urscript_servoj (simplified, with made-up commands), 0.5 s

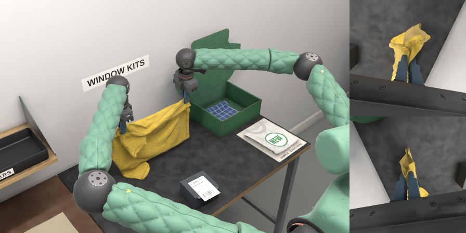R joints 107 28 -98 81 103 -91 -39, 900 -91 256, 3 0 -100, -100 -2 -3, 4. L joints 110 39 -103 84 104 -89 -46, 897 240 255, 3 0 -100, 100 2 3, 5. Torso joints 556. Base. Camera -201 833 1223, 63 -50 -59, -63 -78 -2
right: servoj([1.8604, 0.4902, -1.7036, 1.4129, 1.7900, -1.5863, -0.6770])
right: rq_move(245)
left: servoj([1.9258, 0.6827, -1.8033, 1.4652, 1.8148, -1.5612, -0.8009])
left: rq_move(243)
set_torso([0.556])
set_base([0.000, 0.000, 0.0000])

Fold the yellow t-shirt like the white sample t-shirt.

right: servoj([1.8232, 0.4467, -1.7047, 1.3116, 1.7487, -1.5663, -0.7342])
right: rq_move(255)
left: servoj([1.8812, 0.6366, -1.7983, 1.3681, 1.7765, -1.5361, -0.8500])
left: rq_move(255)
set_base([0.000, 0.000, -0.0001])
